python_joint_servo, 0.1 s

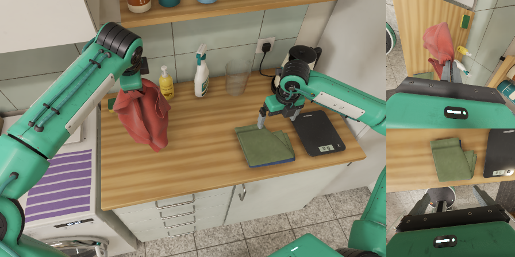R joints 106 54 -86 105 -77 104 -127, 549 -291 1138, 0 -1 -100, -1 -100 1, 110. L joints 144 23 -122 80 122 -76 130, 664 134 1344, 42 -4 -91, 90 -9 43, 4. Torso joints 628. Base. Camera 118 116 1871, 54 -14 -83, -28 -96 -2
right.servo_j([1.842, 0.944, -1.498, 1.829, -1.345, 1.812, -2.216])
right.gripper.move(0.110)
left.servo_j([2.515, 0.400, -2.132, 1.388, 2.129, -1.320, 2.271])
left.gripper.move(0.004)
torso.move(0.628)
base.move(0.000, 0.000, 0.000)

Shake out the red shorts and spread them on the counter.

left.gripper.move(0.001)
